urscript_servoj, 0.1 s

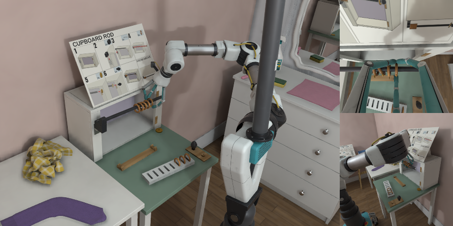R joints 123 49 -106 101 -97 72 0, 661 -189 261, 50 -1 -87, -52 -81 -29, 30, tips 0 -7 199, 6 4 199, -44 25 200. Torso joints 265. Base. Camera -282 939 1133, 49 -68 -54, -79 -61 7
servoj([2.1436, 0.8596, -1.8522, 1.7650, -1.6895, 1.2613, -0.0070])
rq_move(212)
set_thumb([0.000, -0.007, 0.199])
set_index([0.006, 0.004, 0.199])
set_middle([-0.044, 0.025, 0.200])
set_torso([0.265])
set_base([0.000, 0.000, 0.0000])

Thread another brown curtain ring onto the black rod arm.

servoj([2.1433, 0.8608, -1.8520, 1.7658, -1.6887, 1.2598, -0.0078])
rq_move(233)
set_thumb([0.000, -0.005, 0.199])
set_index([0.003, 0.003, 0.199])
set_middle([-0.045, 0.025, 0.199])
set_base([0.000, 0.000, 0.0002])
